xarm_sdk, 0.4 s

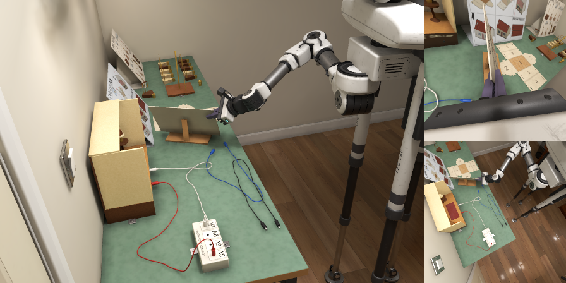R 705 -287 966, 71 -52 -48, -28 -83 48, 2. Base. Camera 767 1101 1680, -4 -86 -52, -99 9 -7
arm.set_servo_cartesian([705.5, -287.2, 966.3, 134.7, -47.1, 17.8])
arm.set_gripper_position(13)
base.move(0.0, 0.0, 0.0)

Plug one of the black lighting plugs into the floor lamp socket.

arm.set_servo_cartesian([706.1, -287.2, 965.2, 134.6, -47.2, 17.9])
arm.set_gripper_position(237)
